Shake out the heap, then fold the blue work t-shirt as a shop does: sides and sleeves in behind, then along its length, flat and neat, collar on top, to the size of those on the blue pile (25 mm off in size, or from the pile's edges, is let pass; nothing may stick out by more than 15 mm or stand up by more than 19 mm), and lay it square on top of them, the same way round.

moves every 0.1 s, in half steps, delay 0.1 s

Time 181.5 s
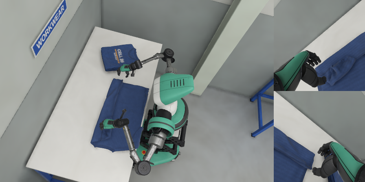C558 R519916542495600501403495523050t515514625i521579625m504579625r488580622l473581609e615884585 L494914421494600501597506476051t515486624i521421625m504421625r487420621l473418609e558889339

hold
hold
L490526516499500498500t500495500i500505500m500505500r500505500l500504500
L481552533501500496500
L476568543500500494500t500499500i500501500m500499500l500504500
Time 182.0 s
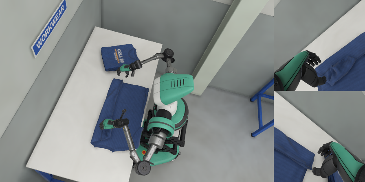C558 R519916543495600501403494523050t515514625i521579625m504579625r488580622l473581609e614884585 L493916421495600501597505476049t515485625i521422625m504421625r487421621l473419609e557890340

L476566543499498496500t501492499i500503500m500501500
R500500500 L476566543499498496500t500498500i500501500
L479562540499500496500t500494499i500504500
L487550525t500502500i500499500
L495536510t500502500i500499500m500501500
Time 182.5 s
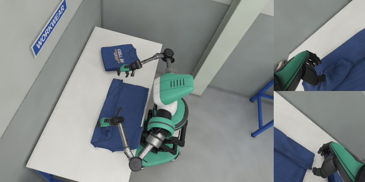C558 R519916543495600501403495523050t515514625i521579625m504579625r488580622l473581609e614884585 L488933432500600500597500477038t515479624i521426625m504425625r487425621l473423609e547906350

L500526500
L502524499
L500524500
L500526500
L500526500
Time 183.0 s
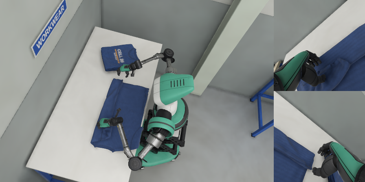C558 R519916543495600501403495523050t515514625i521579625m504579625r488580622l473581609e614884585 L487940434500600500597500476040t515480624i521425625m504426625r487425621l473423609e548909351

L502524499
L502514499
hold
L500500500
hold
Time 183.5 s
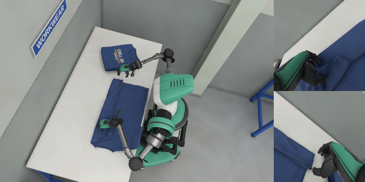C558 R519916543495600501403495523050t515514625i521579625m504579625r488580622l473581609e614884585 L487945434500600500597500476040t515480624i521425625m504426625r487425621l473423609e549910351

hold
L502498499t500498500i500501500r500505500l500504500
L504498499t500491499i500505500m500502500r500506500l500506500
L506498498t500496500m500504500r500504500l500503500
L508500498t500497500i500505500m500504500r500504500l500504500
L506500498t500498501i500504500m500504500l500503500
L506500498i500505500m500504500r500504500l500505500
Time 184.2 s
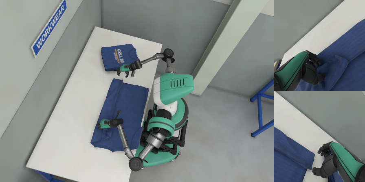C558 R519916543495600501403495523050t515514625i521579625m504579625r488580622l473581609e614884585 L488945434500600500597500476031t515475624i521430625m504429625r487431621l473428610e550909350

L506498498t500497500i500504500m500504500r500503500l500504500
L508498498t500495500i500505500m500504500r500504500l500505500
L508500500m500504500r500504500
L506500500t500496500i500505500m500504500r500504500l500505500
L506500498t500495500i500505500m500504500r500504500l500506500
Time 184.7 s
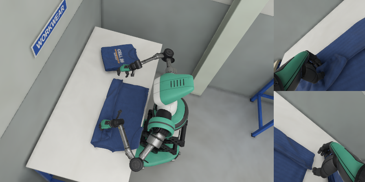C558 R519916543495600501403495523050t515514625i521579625m504579625r488580622l473581609e614884585 L490945433500600500597500477019t515470625i521437625m504435625r487436621l472435610e551909349

L506500498t500495500i500505500m500504500r500504500l500506500
L508500498t500495500i500505500m500504500r500505500l500506500
L508500498t500495500i500506500m500505500r500505500l500506500
L506498498t500495500i500506500m500505500r500505500l500506500
L506498500t500495499i500507499m500505500r500505500l500506500
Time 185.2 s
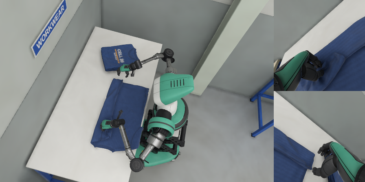C558 R518916543495600501403495523050t515514625i521579625m504579625r488580622l473581609e614884585 L491945433500600500597500477006t515464625i521444626m504442625r487443621l472444610e551908348

Lt500494499i500507498m500505500r500505500l501505499
L502500499t500493500i500507498m500505500r500505500
Lt500498499i500503499m500505500r500505500
Lt500498499m500506499l500501500
Lt501489496i499506498m500503498
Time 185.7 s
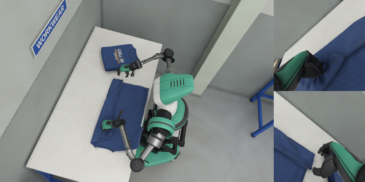C558 R519916543495600501403495523050t515514625i521579625m504579625r488580622l473581609e614884585 L492945433500600500597500477000t515462626i522447626m504448626r487451622l473451609e552908348

L502498499t502476492i498512496m500504497
L506488498499502498500t504466485i498517492m501506495
L510478499499506496500t505464483i498519491m501508495
L512470498499508496500i499520491
L515472500498508494500
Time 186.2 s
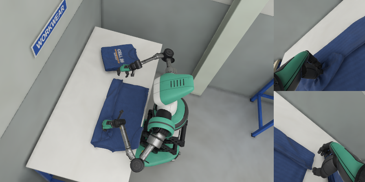C558 R518916543495600501403495523050t515514625i521579625m504579625r488580622l473581609e614884585 L493943432501600500597499475000t513460625i518446626m504448625r487453622l473451609e552907348

L520476498498508494500
L525480499498508492500
L529482497498506492500
L529482499498506492500
L521488500
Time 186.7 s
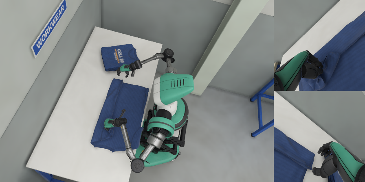C558 R519916543495600501403495523050t515514625i521579625m504579625r488580622l473581609e614884585 L498937432506600498595494469000t514459625i522447626m504448625r487453622l473451609e552904346

hold
hold
hold
hold
L509502501499506498500
L518504503499512496500
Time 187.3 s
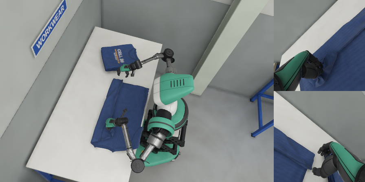C558 R518916543495600501403495523050t515514625i521579625m504579625r488580622l473581609e614884585 L501936432508600497594492467000t514459625i522447626m504448625r487453622l473451609e552903346

L524506503498514494500
L524506503498514494500
L524508503498514494500
L524508503499514496500e505488494
L522510504499512496500e504488492
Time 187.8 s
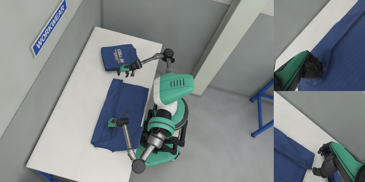C558 R518916543495600501403495523050t515514625i521579625m504579625r488580622l473581609e614884585 L507938432512599495589487456000t514459625i522447626m504448625r487453622l473451609e553902345

L520514502499510496500
L518516503499510496500
L520518502499510496500
L520518502499510496500
L518518503497510497500
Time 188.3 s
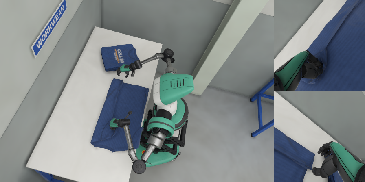C558 R518916543495600501403495523050t515514625i521579625m504579625r488580622l473581609e614884585 L512941433514599492584484448000t514459625i522447627m504448625r487453622l473451609e554900343

L511510503
hold
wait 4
Lt505468484i497519491m501508496l500499500
Lt503483492i498507497m500498499r499491502l497491502
Lt501511500i499484501m500482501r499478502l497479503
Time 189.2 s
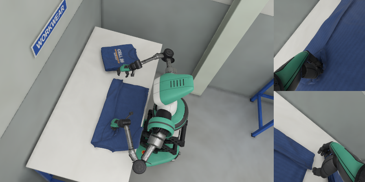C558 R518916543495600501403495523050t515514625i521579625m504579625r488580622l473581609e614884585 L514943433515598491582483446000t514459625i523447626m504448625r487453622l473451609e555901343

Lt501528500i500477500m500472500r499469501l499472501
Lt501531501i499474499m500475500r500478499l502474498
Li499483498m500486499r502490498l503485498
Lr501494498l502493498
Lt500502500i500498500r501495499
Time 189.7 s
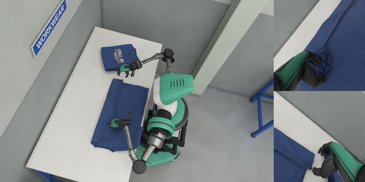C558 R519916543495600501403495523050t515514625i521579625m504579625r488580622l473581609e614884585 L514943433515598491582483446054t515488625i521419625m504419625r487422622l472417610e555901343

hold
Ll500499500
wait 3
L500500500
L498500501 B499500500
L494500502 B498500500
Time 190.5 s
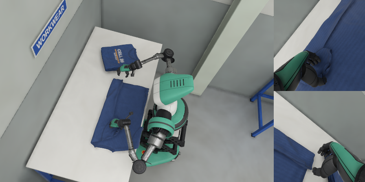C558 R519916543495600501403495523050t515514625i521579625m504579625r488580622l473581609e614884585 L513943433515598491582483446056t515488625i521418626m504418625r488418621l472415609e555901343

L492500500 B496500500
L492498500 B495500500
L490498501 B494500500
L487498504 B493500500
L482500503 B492500500
